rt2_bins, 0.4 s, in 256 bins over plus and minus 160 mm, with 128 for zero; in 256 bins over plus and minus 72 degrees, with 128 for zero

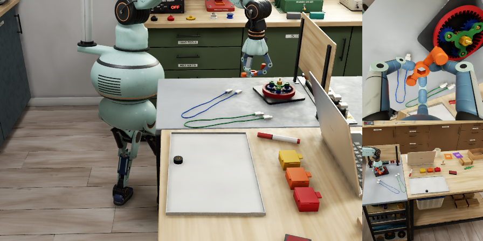R -186 -611 962, -1 0 -100, -60 -80 1, 26, tips 0 -24 133, 18 11 132, -15 9 132. Base. Camera -1719 -1005 1621, 80 36 -48, 41 -91 0

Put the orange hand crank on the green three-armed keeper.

0 128 128 128 128 128 128 235 128 128 127 128 127 128 128 128 128 156 94 128
